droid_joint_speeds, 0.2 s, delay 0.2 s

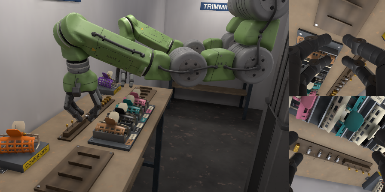R joints -10 5 60 49 134 146 14, 549 -65 1013, -1 20 -98, -54 83 17, 110, tips 18 -62 147, 18 63 147, -18 64 147, -18 -63 147. L joints 20 2 71 39 127 153 -59, 529 316 1022, 1 -18 -98, 93 35 -6, 15, tips 19 15 146, 18 -16 147, -18 -16 147, -18 16 147. Torso joints 788. Base. Camera 190 898 1333, 24 -90 -35, -96 -27 4

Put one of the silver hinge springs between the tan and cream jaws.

[-0.17, 0.20, -0.18, -0.10, 0.16, -0.25, -0.35, 0.31, 0.000, 0.015, 0.001, 0.000, -0.022, 0.000, 0.000, -0.031, 0.000, 0.000, 0.030, 0.000, 0.00, -0.01, 0.01, 0.00, 0.00, 0.00, 0.00, 0.88, 0.000, 0.000, 0.000, 0.000, 0.000, 0.000, 0.000, 0.000, 0.000, 0.000, 0.000, 0.000, 0.000, 0.000, 0.000, 0.00]
